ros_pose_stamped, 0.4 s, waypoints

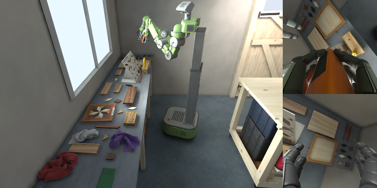R 703 -309 1236, 47 -7 -88, 54 -77 35, 122, tips 19 -69 147, 18 69 146, -18 69 147, -18 -69 147. L 566 -137 1227, 39 -26 -88, -80 38 -47, 14, tips 20 14 144, 18 -15 145, -18 -20 146, -18 20 146. Base. Camera -227 1870 1729, 34 -79 -51, -93 -37 -5
right_pose: {position: {x: 0.7033, y: -0.3087, z: 1.2363}, orientation: {x: 0.915, y: 0.322, z: 0.215, w: 0.113}}
right_gripper: {position: 0.1225}
right_thumb: {thumb_x: 0.0187, thumb_y: -0.0694, thumb_z: 0.1472}
right_index: {index_x: 0.0184, index_y: 0.0691, index_z: 0.1464}
right_middle: {middle_x: -0.0184, middle_y: 0.0693, middle_z: 0.1470}
right_ring: {ring_x: -0.0184, ring_y: -0.0690, ring_z: 0.1466}
left_pose: {position: {x: 0.5664, y: -0.1375, z: 1.2267}, orientation: {x: -0.511, y: 0.825, z: -0.220, w: 0.102}}
left_gripper: {position: 0.0139}
left_thumb: {thumb_x: 0.0196, thumb_y: 0.0145, thumb_z: 0.1441}
left_index: {index_x: 0.0184, index_y: -0.0155, index_z: 0.1446}
left_middle: {middle_x: -0.0184, middle_y: -0.0198, middle_z: 0.1457}
left_ring: {ring_x: -0.0184, ring_y: 0.0200, ring_z: 0.1457}
base: {forward: 0.0000, left: 0.0000, turn_left: 0.000}

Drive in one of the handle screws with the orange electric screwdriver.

right_pose: {position: {x: 0.7026, y: -0.2961, z: 1.2383}, orientation: {x: 0.914, y: 0.326, z: 0.210, w: 0.117}}
right_gripper: {position: 0.1221}
right_thumb: {thumb_x: 0.0187, thumb_y: -0.0689, thumb_z: 0.1471}
right_index: {index_x: 0.0184, index_y: 0.0691, index_z: 0.1468}
right_middle: {middle_x: -0.0184, middle_y: 0.0692, middle_z: 0.1470}
right_ring: {ring_x: -0.0184, ring_y: -0.0690, ring_z: 0.1459}
left_pose: {position: {x: 0.5664, y: -0.1267, z: 1.2287}, orientation: {x: -0.512, y: 0.824, z: -0.223, w: 0.100}}
left_gripper: {position: 0.0000}
left_thumb: {thumb_x: 0.0184, thumb_y: -0.0152, thumb_z: 0.1254}
left_index: {index_x: 0.0194, index_y: 0.0276, index_z: 0.1136}
left_middle: {middle_x: -0.0174, middle_y: 0.0292, middle_z: 0.1097}
left_ring: {ring_x: -0.0174, ring_y: -0.0290, ring_z: 0.1098}
base: {forward: -0.0056, left: 0.0899, turn_left: 0.114}
